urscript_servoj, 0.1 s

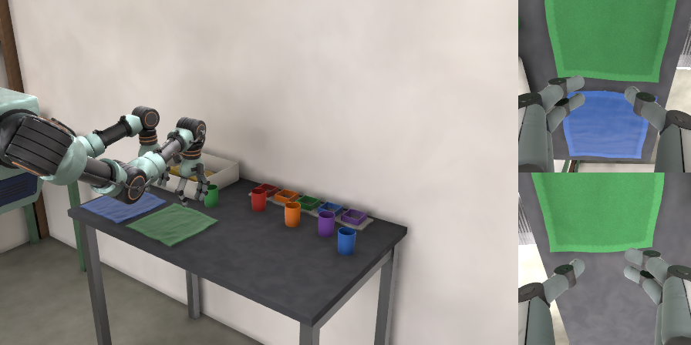R joints 48 -15 56 -7 -104 11, 633 -88 122, 1 6 -100, 100 -3 0, 46, tips 0 -32 146, 12 31 147, -12 31 147. L joints 49 -14 54 -6 -103 8, 638 94 122, 0 -6 -100, -100 2 0, 46, tips 0 32 145, 12 -31 146, -12 -31 147. Torso joints 742. Base. Camera -451 -1193 844, 73 56 -38, 61 -79 -1
servoj([0.8381, -0.2634, 0.9753, -0.1215, -1.8089, 0.1961]) # right
rq_move(161) # right
set_thumb([0.000, -0.032, 0.146]) # right
set_index([0.012, 0.031, 0.147]) # right
set_middle([-0.012, 0.031, 0.147]) # right
servoj([0.8562, -0.2478, 0.9469, -0.1059, -1.8001, 0.1380]) # left
rq_move(161) # left
set_thumb([0.000, 0.032, 0.145]) # left
set_index([0.012, -0.031, 0.146]) # left
set_middle([-0.012, -0.031, 0.147]) # left
set_torso([0.742])
set_base([0.000, 0.000, 0.0000])

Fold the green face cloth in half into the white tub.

servoj([0.8223, -0.2602, 0.9467, -0.1210, -1.7651, 0.1965]) # right
set_thumb([0.000, -0.033, 0.145]) # right
servoj([0.8462, -0.2447, 0.9082, -0.1045, -1.7514, 0.1395]) # left
set_middle([-0.012, -0.031, 0.146]) # left
set_base([0.000, 0.000, -0.0002])
